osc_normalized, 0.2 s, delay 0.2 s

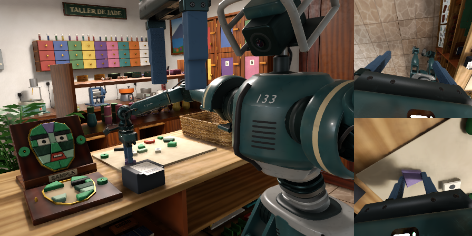R 314 -637 33, 0 0 -100, 8 -100 0, 44. L 408 253 423, 0 0 -100, 0 -100 0, 110. Base. Camera 528 572 438, -35 -92 -19, -93 36 -5

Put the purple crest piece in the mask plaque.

[0.009, 0.005, 0.047, -0.004, 0.002, -0.041, 0.37, 0.000, 0.000, 0.000, 0.000, 0.000, 0.000, -1.00, 0.000, 0.000, 0.000]
